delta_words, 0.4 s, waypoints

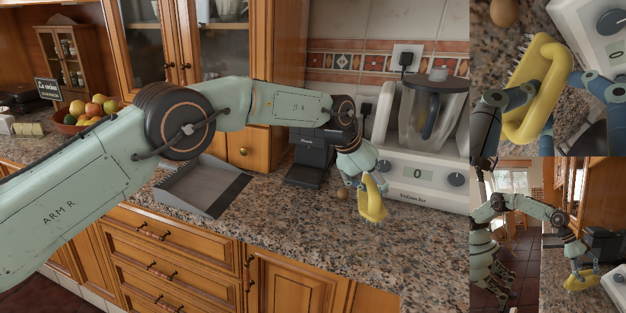R 328 421 631, 54 83 16, 83 -51 -22, 39, tips 0 -16 149, 31 16 148, -28 14 146. Camera 1418, -2 46 89, 100 4 0

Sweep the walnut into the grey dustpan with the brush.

R right 1 down 1 away 6 ccw 1 close 15t500506498i500496500m500496499
